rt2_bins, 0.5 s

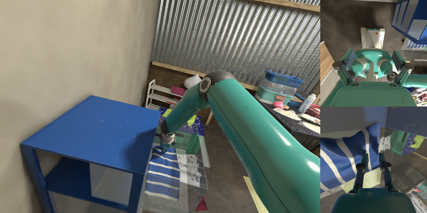R 245 -728 700, -6 -44 -90, 3 -90 44, 28. L 439 -7 1212, 0 0 -100, 0 -100 0, 96. Camera 298 -130 1257, 3 -88 -47, -97 -13 19

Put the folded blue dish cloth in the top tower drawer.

0 124 151 197 136 131 126 181 128 128 128 128 128 128 0
